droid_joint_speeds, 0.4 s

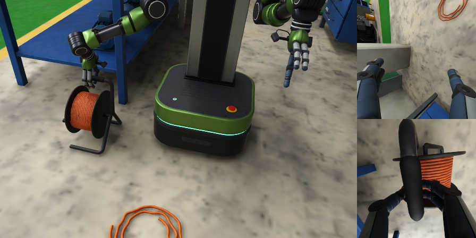R joints 60 1 71 -32 -94 -54, 188 -526 290, 1 0 -100, 100 -4 1, 20, tips 0 -20 145, 12 17 147, -12 17 147. L joints 15 -18 140 3 -112 -14, 428 280 614, 77 0 -64, -64 0 -77, 126, tips 0 75 145, 12 -74 147, -12 -74 147. Torso joints 290. Camera 1296 75 1042, -78 -13 -61, -21 98 7

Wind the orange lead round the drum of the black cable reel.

[0.00, 0.00, 0.00, 0.00, 0.00, 0.00, 0.95, 0.000, 0.012, 0.000, 0.000, -0.014, 0.000, 0.000, -0.014, 0.000, 0.00, 0.00, 0.00, 0.00, 0.00, 0.00, 0.00, 0.000, 0.000, 0.000, 0.000, 0.000, 0.000, 0.000, 0.000, 0.000, 0.000]
